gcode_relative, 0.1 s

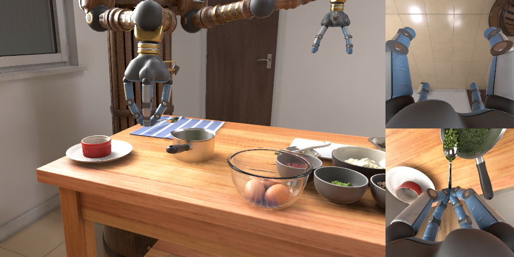R 915 -223 133, 9 -7 -99, 95 -31 11, 0, tips 0 -9 179, 10 1 179, 0 10 180, -10 0 180. L 524 812 303, 0 0 -100, 0 -100 0, 195, tips 0 110 179, 110 0 179, 0 -110 179, -110 0 179. Camera 1791 -438 365, -89 36 -28, 37 93 1

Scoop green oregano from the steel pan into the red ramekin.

T1 G91 G1 X-7.0 Y-21.1 Z0.8
T2 G91 G1 X0.1 Y-0.1 Z0.0
